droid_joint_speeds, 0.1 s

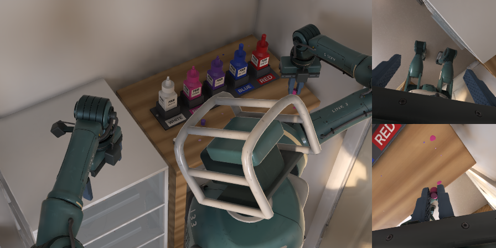R joints 61 143 -77 114 -72 77 -148, 92 -589 69, -1 -1 -100, -87 -49 1, 13. L joints 137 24 -97 98 -46 97 -106, 347 58 274, 0 0 -100, 0 -100 0, 110. Torso joints 266. Base. Camera -120 653 1336, 27 -59 -77, -89 -45 3

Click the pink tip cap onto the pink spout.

[-0.02, -0.40, 0.88, -0.03, 0.16, 0.68, 0.62, 1.00, 0.00, 0.01, 0.00, -0.01, 0.00, 0.01, -0.01, 0.00, -0.004, 0.000, 0.000, 0.00]
